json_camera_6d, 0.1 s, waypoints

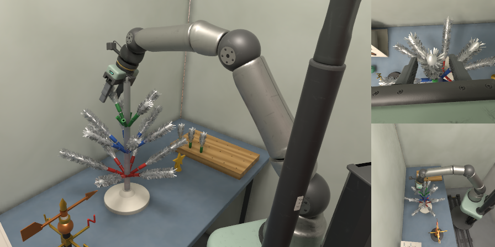R -255 -91 1082, -50 74 46, 47 -21 86, 58. Base. Camera 787, 8 -89 -45
{"arm": {"position": [-0.255, -0.091, 1.082], "rotation": [-0.729, -0.642, 0.238, 0.467, -0.213, 0.858], "gripper": 0.058}, "base": [0.000, 0.000, 0.000]}

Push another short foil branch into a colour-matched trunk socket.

{"arm": {"position": [-0.244, -0.109, 1.073], "rotation": [-0.731, -0.639, 0.241, 0.468, -0.212, 0.858], "gripper": 0.058}, "base": [0.000, 0.000, 0.000]}
